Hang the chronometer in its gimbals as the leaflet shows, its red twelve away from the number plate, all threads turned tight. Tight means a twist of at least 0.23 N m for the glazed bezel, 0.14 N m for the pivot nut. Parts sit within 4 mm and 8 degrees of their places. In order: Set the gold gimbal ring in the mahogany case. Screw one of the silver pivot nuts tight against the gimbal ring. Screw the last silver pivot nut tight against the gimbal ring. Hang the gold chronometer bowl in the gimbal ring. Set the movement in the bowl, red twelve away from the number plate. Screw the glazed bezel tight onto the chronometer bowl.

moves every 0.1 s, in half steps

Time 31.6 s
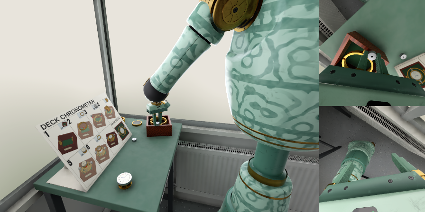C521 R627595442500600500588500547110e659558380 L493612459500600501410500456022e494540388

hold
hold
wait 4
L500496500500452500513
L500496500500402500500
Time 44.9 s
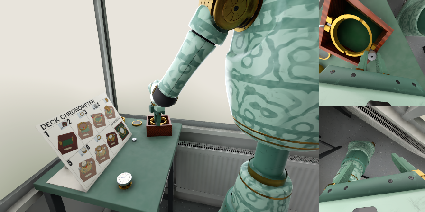C521 R627595442500600500588500547110e659558380 L493612459499600501529501404022e501545387

L500500500500618500500
L500500500500620500500
L500500500500620500500
L500500500500620500500
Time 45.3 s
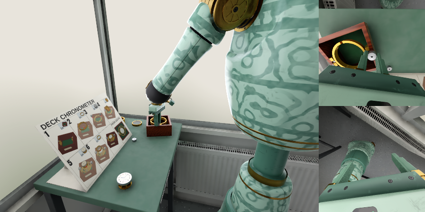C521 R627595442500600500588500547110e659558380 L493612459500600501444501417022e496541388

L500500500500612500500e489490504
L500500500500572500500
L500500500500526500500
hold
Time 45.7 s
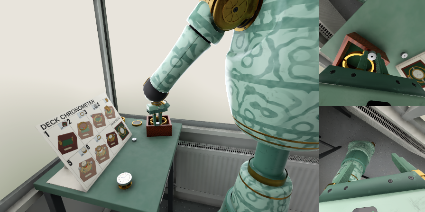C521 R627595442500600500588500547110e659558380 L493612459500600501409500458022e494540388

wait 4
L500502500
hold
hold
L500502500500452500513
L500502500500402500500
L500502500500380500500
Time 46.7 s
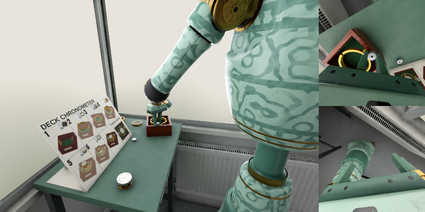C521 R627595442500600500588500547110e659558380 L493612459500600501429501430022e495541388

L500502500500378500500
L500502500500378500500e527518500
L500502500500380500500
L500500500500380500500
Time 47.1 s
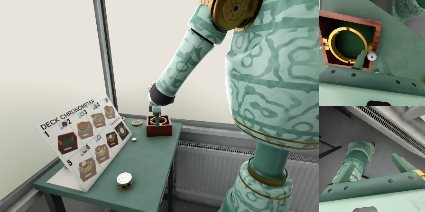C521 R627595442500600500588500547110e659558380 L493612459500600501510501401035e500544387

L500498500500382500500
L500500498500382500500
L500500500500382500500
L500500500500380500500
